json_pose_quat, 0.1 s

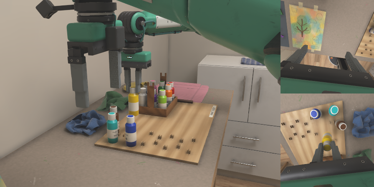R 609 27 989, 0 0 -100, 100 0 0, 23. L 509 408 1100, 0 0 -100, 0 -100 0, 110. Base. Camera 264 827 1242, 35 -89 -30, -93 -37 -1
{"right": {"position": [0.609, 0.027, 0.989], "rotation": [0.000, 0.706, 0.708, -0.002], "gripper": 0.023}, "left": {"position": [0.509, 0.408, 1.100], "rotation": [0.001, 1.000, 0.000, -0.001], "gripper": 0.110}, "base": [0.000, 0.000, 0.000]}

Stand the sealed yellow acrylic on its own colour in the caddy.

{"right": {"position": [0.604, -0.004, 1.028], "rotation": [0.000, 0.707, 0.708, -0.002], "gripper": 0.014}, "left": {"position": [0.509, 0.408, 1.099]}}
